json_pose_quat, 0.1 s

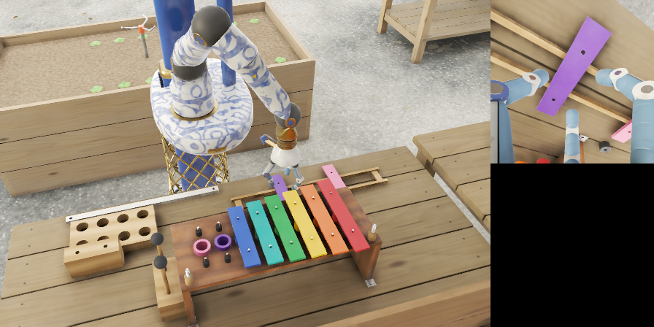R 366 222 69, 0 -1 -100, 0 100 -1, 64, tips 0 -40 146, 34 20 146, -34 20 146. Base. Camera 1298 -126 1040, -72 17 -67, 26 97 -3
{"arm": {"position": [0.366, 0.222, 0.069], "rotation": [0.001, -0.001, -1.000, 0.003], "gripper": 0.064, "thumb": [0.000, -0.040, 0.146], "index": [0.034, 0.020, 0.146], "middle": [-0.034, 0.020, 0.146]}, "base": [0.000, 0.000, 0.000]}

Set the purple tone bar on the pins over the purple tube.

{"arm": {"position": [0.359, 0.227, 0.060], "rotation": [0.000, -0.001, -1.000, 0.002]}}
